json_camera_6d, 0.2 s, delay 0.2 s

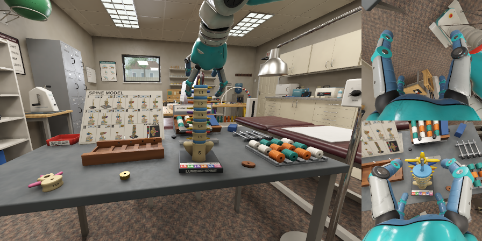R 63 -110 395, -3 49 87, 71 62 -32, 97, tips 0 -55 123, 55 0 123, 0 55 123, -56 0 123. L -358 -68 31, 0 98 19, 89 -9 44, 126, tips 0 73 123, 73 0 123, 0 -73 123, -73 0 123. Base. Head -27 11. Camera 247, 0 -98 -19
{"right": {"position": [0.063, -0.110, 0.395], "rotation": [0.699, -0.614, 0.367, 0.715, 0.620, -0.323], "gripper": 0.097, "thumb": [0.000, -0.055, 0.123], "index": [0.055, 0.000, 0.123], "middle": [0.000, 0.055, 0.123], "ring": [-0.056, 0.000, 0.123]}, "left": {"position": [-0.358, -0.068, 0.031], "rotation": [-0.449, -0.170, 0.877, 0.893, -0.086, 0.441], "gripper": 0.126, "thumb": [0.000, 0.073, 0.123], "index": [0.073, 0.000, 0.123], "middle": [0.000, -0.073, 0.123], "ring": [-0.073, 0.000, 0.123]}, "base": [0.000, 0.000, 0.000], "head": [-0.466, 0.193]}

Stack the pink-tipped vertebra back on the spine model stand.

{"right": {"position": [0.020, -0.082, 0.330], "rotation": [0.634, -0.631, 0.447, 0.765, 0.597, -0.242], "gripper": 0.097, "thumb": [0.000, -0.055, 0.123], "index": [0.055, 0.000, 0.123], "middle": [0.000, 0.055, 0.123], "ring": [-0.056, 0.000, 0.123]}, "left": {"position": [-0.358, -0.068, 0.031], "rotation": [-0.450, -0.171, 0.877, 0.893, -0.086, 0.441], "gripper": 0.126, "thumb": [0.000, 0.073, 0.123], "index": [0.073, 0.000, 0.123], "middle": [0.000, -0.073, 0.123], "ring": [-0.073, 0.000, 0.123]}, "base": [0.000, 0.000, 0.000], "head": [-0.466, 0.195]}
